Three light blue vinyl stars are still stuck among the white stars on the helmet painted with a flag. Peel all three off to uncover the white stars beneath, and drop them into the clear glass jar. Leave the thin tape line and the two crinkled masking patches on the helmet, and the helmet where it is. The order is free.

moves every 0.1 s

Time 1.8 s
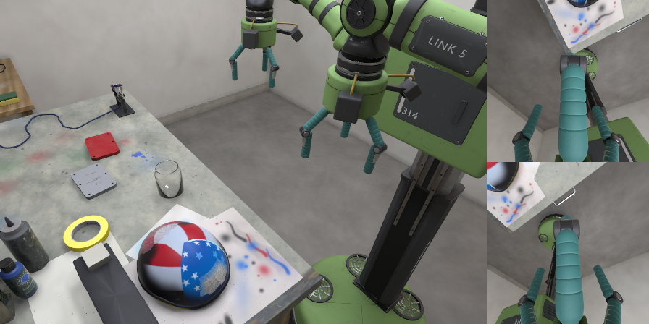C539 R509582448500600500440500580102e539537510 L540577360500600500440500580102e593535318

R500500500500500500460
R500500500500500500460 L505500495
R500500500500500500460 L512500486
R500500500500500500460 L522500474
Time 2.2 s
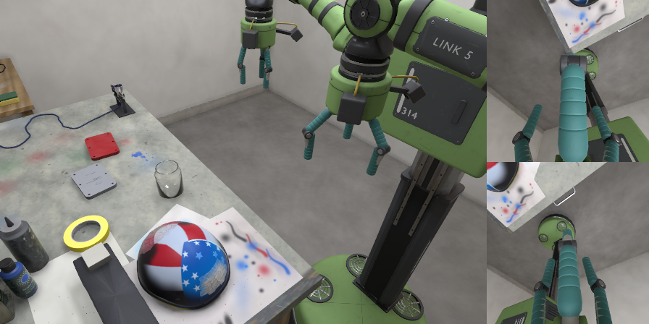C539 R508582448500600500440500580053e539537509 L541577358500600500440500580102e594535316

R501500500500500500460 L532500463
L539500455
L542500451
L543500450e552506468
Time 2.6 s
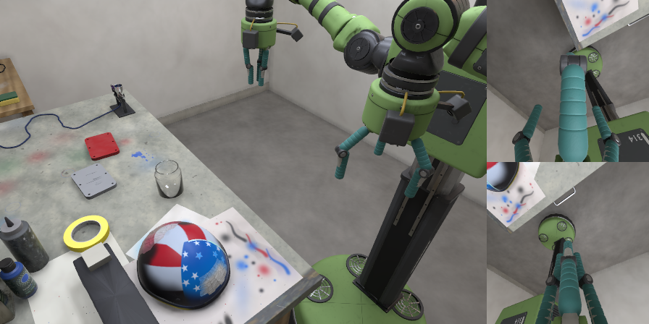C539 R509582448500600500440500580019e539538510 L552577345499600500440500580102e605538306

R500500500 L543500451e557500473
L542500452e558500477
L542500452e556504480
L539500456
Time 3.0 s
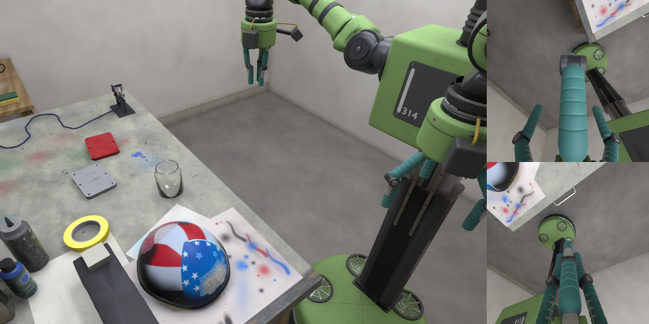C539 R509582448500600500440500580019e539538510 L565577330499600500440500580102e622539298

L534500461
L525500471
L515500483
hold
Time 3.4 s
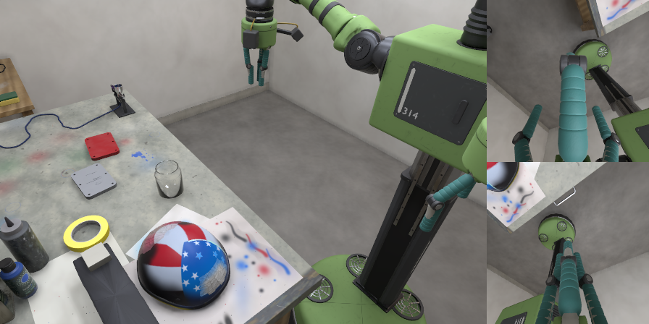C539 R509582448500600500440500580019e539537510 L573577321500600500440499580102e634542295

hold
hold
hold
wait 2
R498501500499501499500
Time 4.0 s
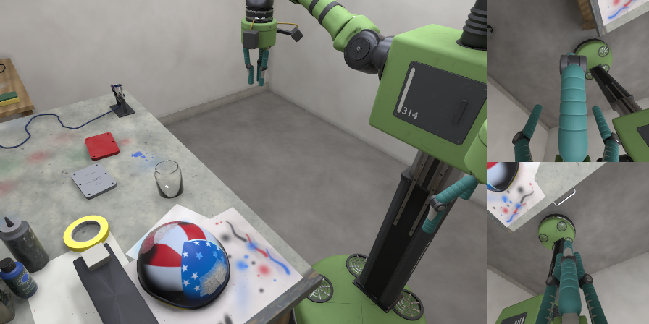C539 R509582448500600500440500580019e539537510 L573577321500600500440500580102e634542295

R496503499498503499500
R493506498496506497500
R491510497493508496500e493519503
R488514495491511495500e490527504
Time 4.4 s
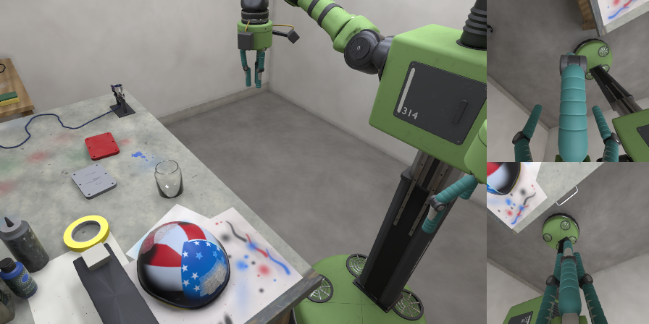C539 R507584447502600496445505583019e538539510 L573577321500600500440500580102e634542295

R485518493490513493500e487534504
R483522491489515491500e485536501
R481527487489516489500e482540498
R481532482489517487500e479544494
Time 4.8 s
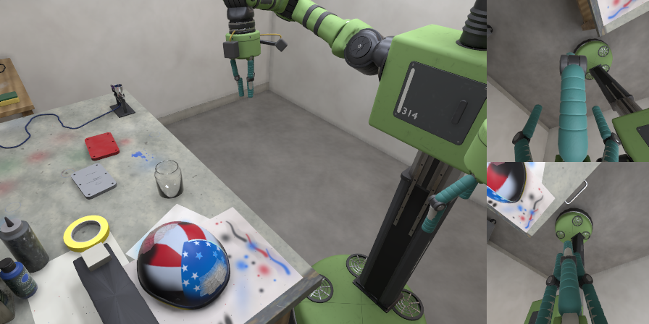C539 R502591445510598483459520589019e534550511 L573577321500600500440500580102e634542295

R480536476489517486500e475548489
R481541469490517484500e474553484
R483545461492516483500e471553476
R486548453494515482500e470551469
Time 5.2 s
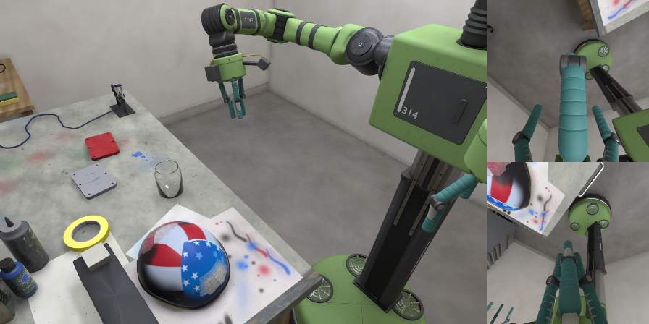C539 R496603436522593470480535592019e526566507 L573577321500600500440500580102e634542295

R490549444497513481500e468546460
R495549436500511482500e466542450
R500548429504509483500e466538441
R505547425508507485500e468532434
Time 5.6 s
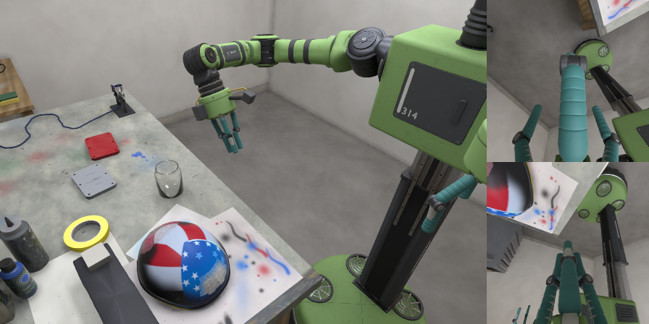C539 R494618417537587466498537593019e516580493 L573577321500600500440500580102e634542295

R510545422511506488500e470524428
R514541422514504492500e473514423
R517537423517503497500e478507420
R518532426519502502500e483499418
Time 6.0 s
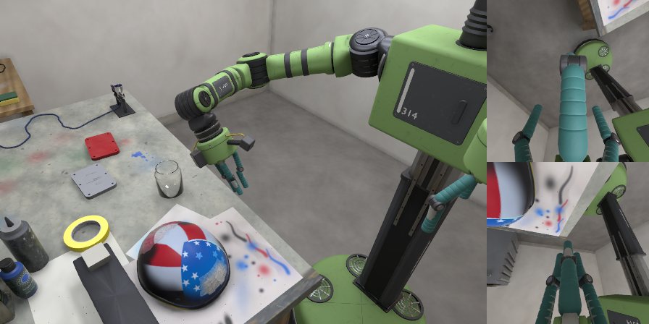C539 R497630396544586475505525597019e507586470 L573577321500600500440500580102e634542295

R517527431520501506500e488491416
R513522437521501511500e494483418
R508517444521501516500e499477418
R502512450520501521500e505472424
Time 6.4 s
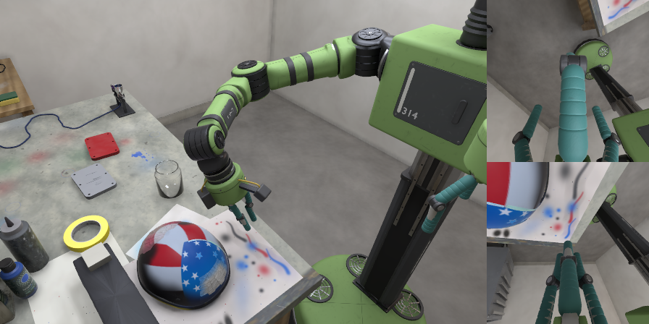C539 R502637376537593495505504600019e504583445 L573577321500600500440500580102e634542295

R496507457518500524500e510471430
R489502463517500527500e515469436
R482496468515500529500e518467440
R477491472513500530500e521467447
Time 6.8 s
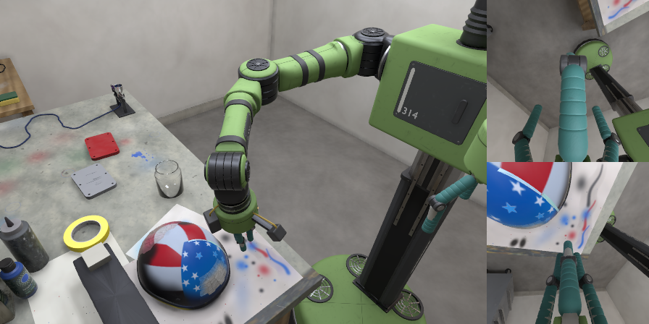C539 R499639362508598515507484599019e508574423 L573577321500600500440500580102e634542295

R473485476511500529500e521470454
R472481480509499528500e522472461
R473479483507499526500e520478469
R475477485505499523500e518480475
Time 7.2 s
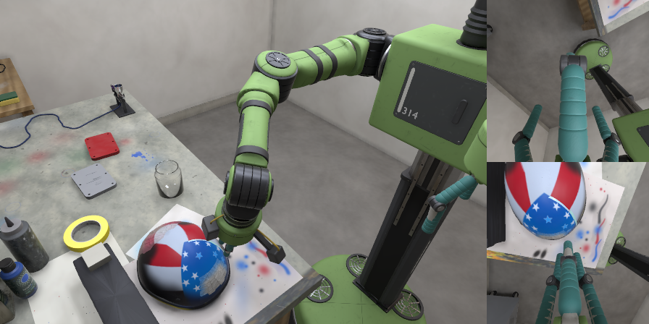C539 R491634356480595525512477597019e515565410 L573577321500600500440500580102e634542295

R478478488504499520500e516483478
R482481490503499516500
R486485493502499512500
R492490495
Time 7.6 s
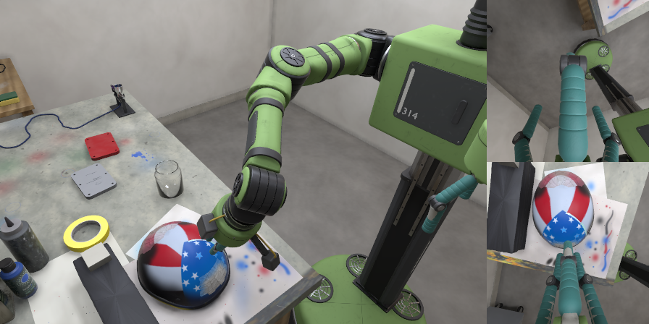C539 R485628353465589527515477596019e519561404 L573577321500600500440500580102e634542295

hold
R498498499
hold
hold
hold
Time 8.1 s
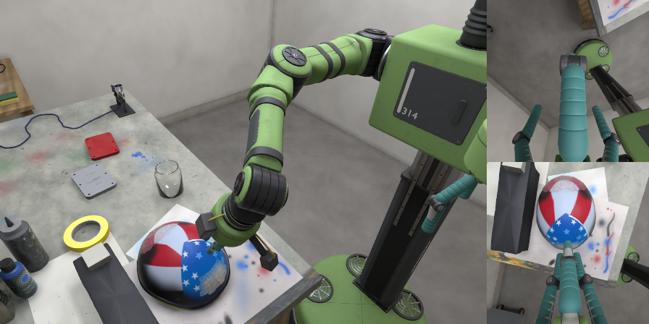C539 R484627353463589527515477596019e520560403 L573577321500600500440500580102e634542295

R495511503
R490521507
R483533511
R480538513500500501500
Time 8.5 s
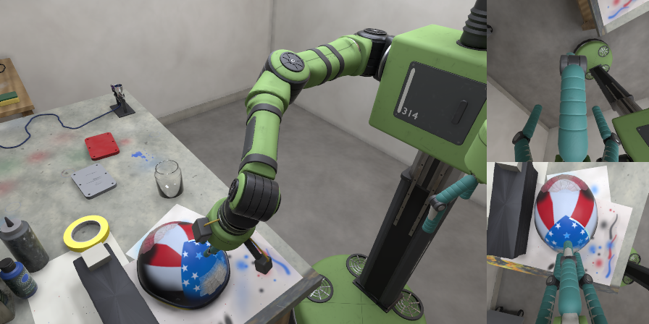C539 R482632354463589528515477596019e519563404 L573577321500600500440500580102e634542295

R481537512
R485531510
R490519507
hold
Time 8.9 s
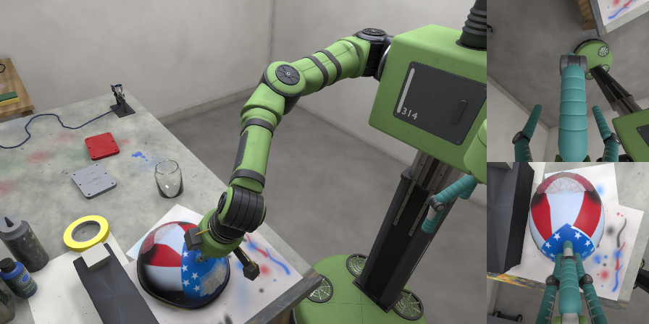C539 R477642358462588528515477596019e518569405 L573577321500600500440500580102e634542295

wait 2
R500501500
hold
R499501500
R498504501
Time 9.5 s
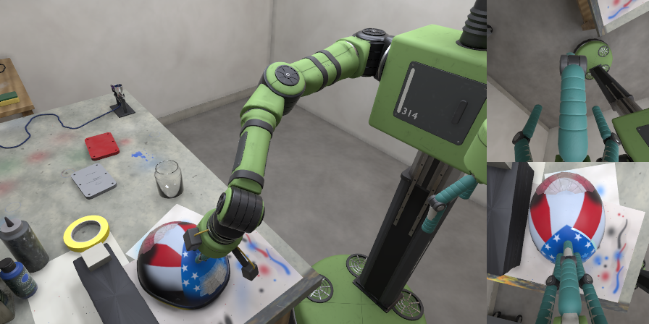C539 R476643358462588527515477596019e518569405 L573577321500600500440500580102e634542295

R496507502500499499500
R496508502
R497507502
R498504501
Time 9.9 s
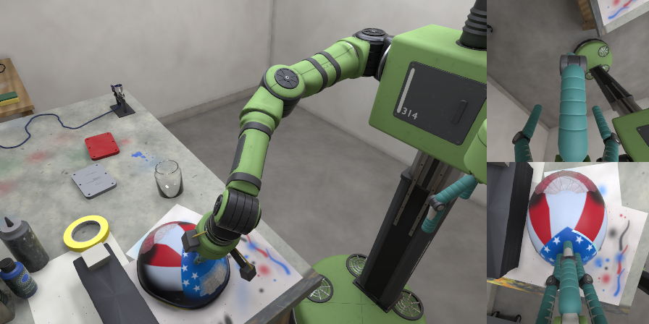C539 R475645359463589527514477596019e518571405 L573577321500600500440500580102e634542295

hold
hold
hold
R499502501500500500494
hold
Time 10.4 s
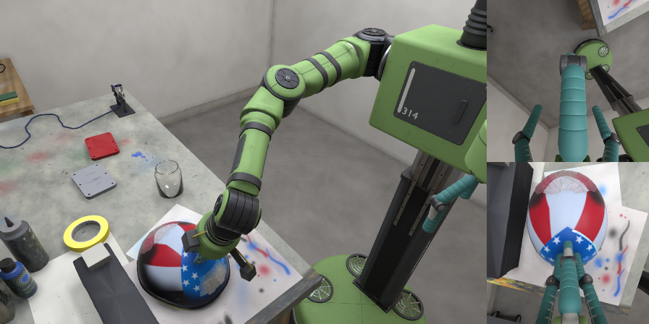C539 R475645359463589527514477596017e518571405 L573577321500600500440500580102e634542295

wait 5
R499501501
R499500500
hold
hold
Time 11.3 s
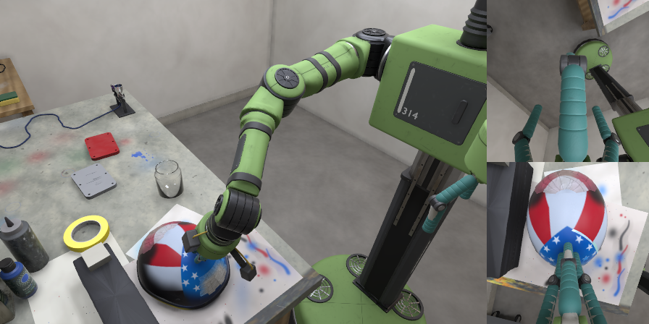C539 R476645359463589527514477596013e518571405 L573577321500600500440500580102e634542295

R500499500
R501497499
R502494498
R504490497
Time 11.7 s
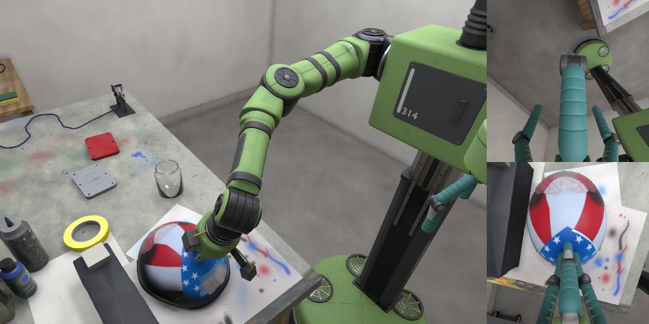C539 R476644358463589527514477596013e518570405 L573577321500600500440500580102e634542295

R505488496
R505490497
hold
hold
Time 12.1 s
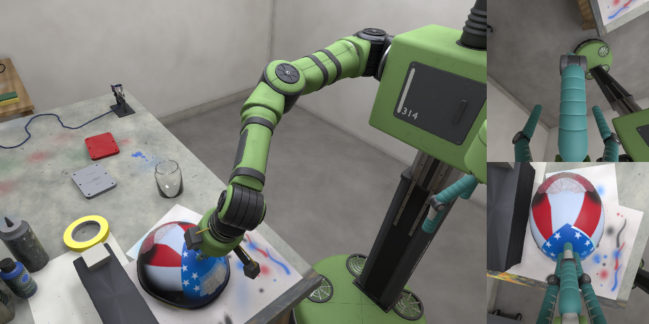C539 R477641357462589527514477596013e518569405 L573577321500600500440500580102e634542295

R500499500
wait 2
R500490502499500500500
R499481507498500500500
R493475520496500501500
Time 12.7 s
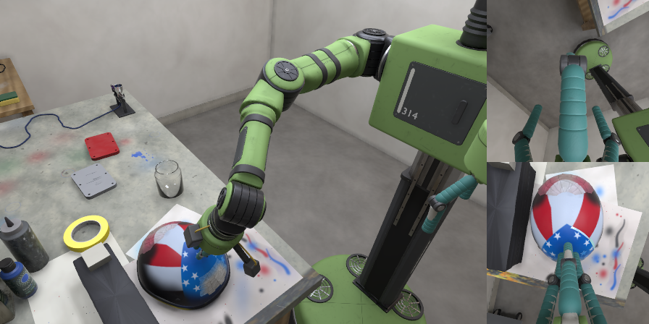C539 R477639358462589526514477596013e517567407 L573577321500600500440500580102e634542295

R486476535495500501500
R479481550494500501500
R474486559493499501500
R472491563492499500500e476480573
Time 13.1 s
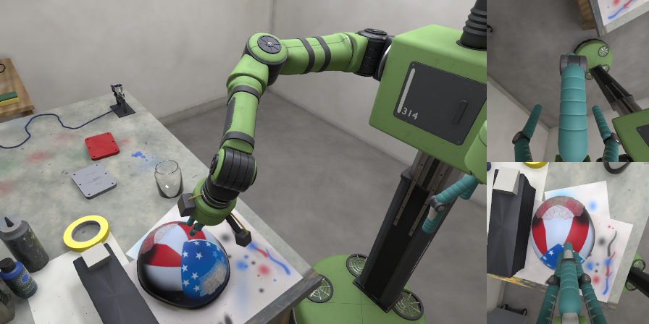C539 R472633370461590521514483598013e508559422 L573577321500600500440500580102e634542295

R472494564492499500500
R472497565492499500500
R472499565493499500500
R472501565493499501500
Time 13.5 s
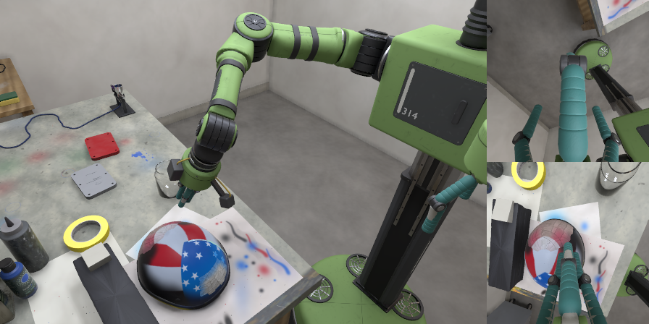C539 R464631387460591514513491599013e504555445 L573577321500600500440500580102e634542295

R472502565493500501500 L500500500
R472504565493500501500
R472505565492500501500
R472507565492499501500
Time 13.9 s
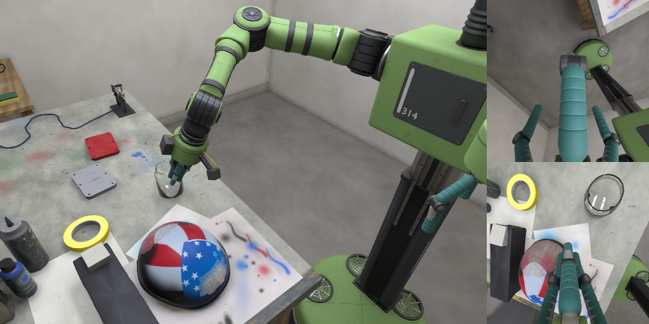C539 R455632409459591506513500599013e505556466 L573577321500600500440500580102e634542295

R473510563492499501500
R475512558493499501500
R478514551494499501500
R482514540
